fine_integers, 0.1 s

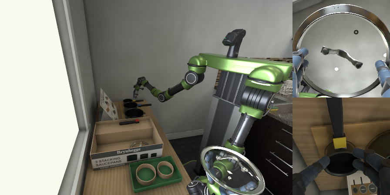R 324 -872 121, 32 -1 -95, 17 98 5, 40, tips 0 -29 146, 12 28 147, -12 28 147. L 514 368 365, 0 0 100, -17 99 0, 122, tips 0 72 147, 12 -67 149, -12 -68 149. Base. Camera 923 515 768, -44 -80 -40, -88 47 3
32446,-87171,12115,2479,28012,325,3991,0,-2925,14581,1151,2788,14655,-1152,2764,14654,51376,36836,36534,-8,19,1723,12203,0,7193,14674,1151,-6682,14894,-1152,-6758,14861,0,0,0

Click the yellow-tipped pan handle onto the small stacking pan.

32412,-87211,12382,2481,28011,333,3993,0,-2917,14585,1152,2724,14645,-1151,2775,14648,51365,36778,36903,-13,20,1723,12610,0,9846,13123,1151,-9019,13813,-1152,-9028,13801,0,-1,4
